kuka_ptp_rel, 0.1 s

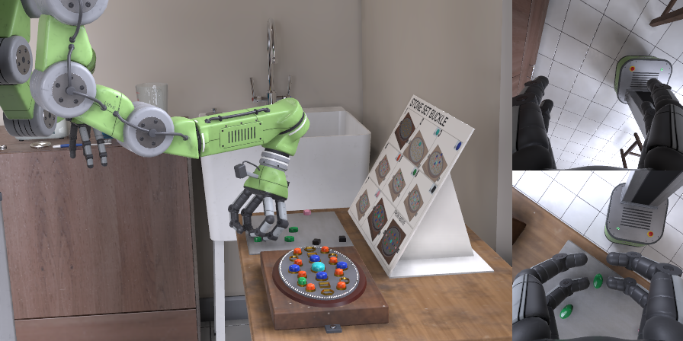R joints 3 -10 55 48 101 162 1, 398 -239 16, -42 -8 -90, -20 98 0, 22, tips 18 -19 131, 18 19 130, -18 19 131, -18 -19 131. L joints 49 -36 62 88 62 -150 103, 277 427 87, 0 0 -100, 0 -100 0, 126, tips 18 74 147, 18 -74 147, -18 -74 147, -18 74 147. Torso joints 774. Base. Camera -367 -1688 541, 46 86 -23, 87 -48 -4

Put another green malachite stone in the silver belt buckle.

R: PTP_REL {A1 0.05, A2 -0.34, A3 0.66, A4 -0.56, A5 0.74, A6 -0.82, A7 0.72}
L: PTP_REL {A1 -0.03, A2 -0.07, A3 0.18, A4 -0.07, A5 0.07, A6 -0.10, A7 0.11}
